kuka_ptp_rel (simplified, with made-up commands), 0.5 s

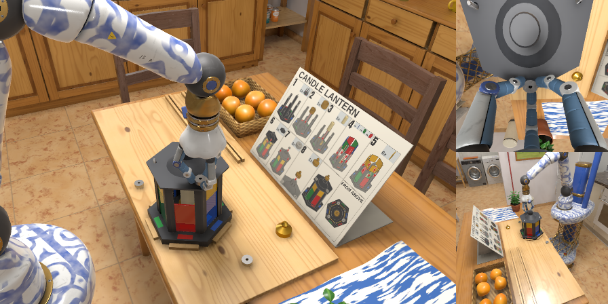R joints -1 17 -23 110 12 55 29, 454 -116 204, 3 6 -100, 54 -84 -4, 18, tips 0 -21 146, 15 6 145, -13 7 145. Torso joints 500. Base. Camera -13 -537 763, 63 48 -61, 62 -78 3

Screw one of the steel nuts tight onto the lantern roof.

PTP_REL {A1 -10.98, A2 1.58, A3 -13.25, A4 0.45, A5 4.89, A6 0.92, A7 54.92}
GRIP(3.1)
SET_index({index_x 1.1, index_y 0.7, index_z 1.0})
